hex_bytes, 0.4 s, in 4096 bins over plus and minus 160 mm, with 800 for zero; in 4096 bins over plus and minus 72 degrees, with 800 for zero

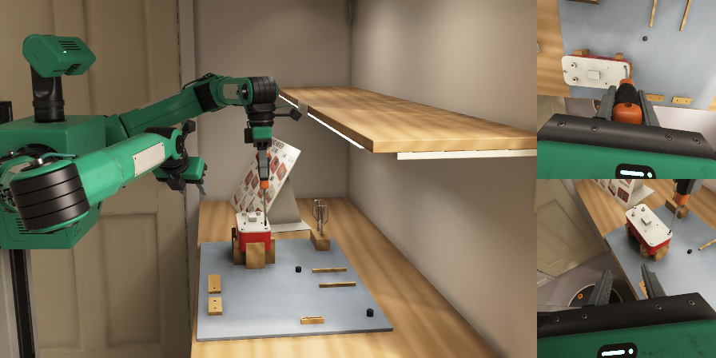R -185 325 1402, 20 64 74, 96 1 -27, 46. L -16 307 1520, 3 100 1, 3 1 -100, 32. Base. Camera 577, 0 21 98, 100 1 0

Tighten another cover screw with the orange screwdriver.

80080080080080080094180F7F780C7FB8022AACB0800800800
